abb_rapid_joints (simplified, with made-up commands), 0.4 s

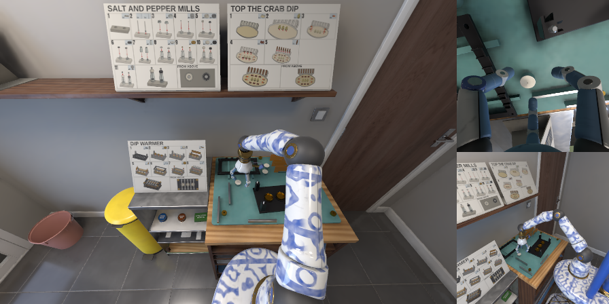R joints 16 47 34 88 -30 56 -112, 578 59 78, -2 -1 -100, -76 65 1, 71, tips 0 -43 146, 38 22 146, -38 22 146. Torso joints 582. Base. Camera 25 150 756, 76 -1 -65, -2 -100 0
MoveAbsJ [15.7,46.9,33.7,87.6,-29.5,55.6,-112.2], v10, fine, tool0;
g_MoveTo 70.9;
Set_thumb [0.0,-43.2,146.3];
Set_index [37.5,21.6,146.3];
Set_middle [-37.9,21.9,146.5];
Set_torso [582.3];
Set_base [0.0,0.0,0.0];

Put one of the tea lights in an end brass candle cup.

MoveAbsJ [11.6,52.0,32.5,83.1,-31.1,54.5,-110.6], v150, fine, tool0;
g_MoveTo 71.1;
Set_thumb [0.0,-42.6,146.3];
Set_index [36.9,21.1,146.3];
Set_middle [-38.6,21.8,146.5];
Set_base [0.1,0.0,0.0];
